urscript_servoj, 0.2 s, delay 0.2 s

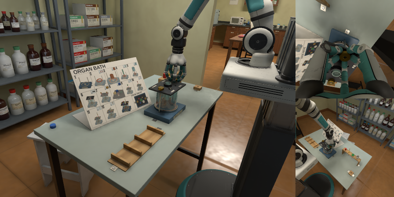R joints 5 16 135 0 29 -145, 425 -27 180, 0 0 -100, -77 64 0, 31, tips 0 -23 145, 21 -7 145, 14 19 145, -14 19 146, -22 -8 145. Torso joints 771. Base. Camera 119 1001 552, 37 -82 -43, -90 -43 5
servoj([0.0788, 0.2827, 2.3533, 0.0041, 0.5096, -2.5334])
rq_move(206)
set_thumb([0.000, -0.023, 0.145])
set_index([0.021, -0.007, 0.145])
set_middle([0.014, 0.019, 0.145])
set_ring([-0.014, 0.019, 0.146])
set_little([-0.022, -0.008, 0.145])
set_torso([0.771])
set_base([0.000, 0.000, 0.0000])

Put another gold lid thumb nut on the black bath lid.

servoj([0.0775, 0.2806, 2.3574, -0.0014, 0.5030, -2.8771])
rq_move(208)
set_thumb([0.000, -0.017, 0.147])
set_index([0.015, -0.005, 0.146])
set_middle([0.015, 0.021, 0.147])
set_ring([-0.015, 0.021, 0.147])
set_little([-0.014, -0.004, 0.146])
set_base([0.000, 0.000, 0.0001])
